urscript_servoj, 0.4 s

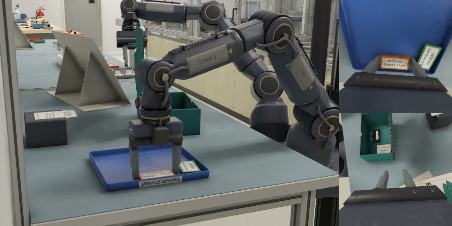R joints 11 33 4 49 12 100 -96, 550 -262 172, -1 56 -83, 100 1 0, 40. L joints 8 38 -16 61 -9 75 -98, 554 413 18, 0 0 -100, -98 -18 0, 84. Torso joints 390. Base. Camera 670 1343 397, -15 -96 -25, -99 15 0
servoj([0.1966, 0.5810, 0.0730, 0.8546, 0.2070, 1.7409, -1.6831]) # right
rq_move(162) # right
servoj([0.1324, 0.6578, -0.2839, 1.0714, -0.1608, 1.3133, -1.7022]) # left
rq_move(60) # left
set_torso([0.390])
set_base([0.000, 0.000, 0.0000])

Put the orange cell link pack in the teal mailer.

servoj([0.1969, 0.5806, 0.0730, 0.8554, 0.2071, 1.7405, -1.6835]) # right
servoj([0.1284, 0.6509, -0.2835, 1.0610, -0.1623, 1.3295, -1.7017]) # left
rq_move(95) # left
set_base([0.000, 0.000, -0.0003])
